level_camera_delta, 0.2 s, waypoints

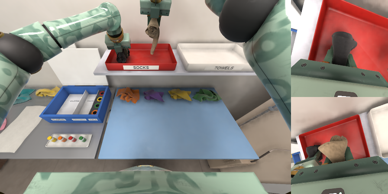R 37 142 540, 0 90 43, 100 4 -7, 25. L -128 271 539, 1 90 43, 100 -3 5, 32. Base. Head 0 50. Camera 1474, 0 77 64, 100 0 0

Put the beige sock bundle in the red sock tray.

R500500500500500500498 L499507500500499500499
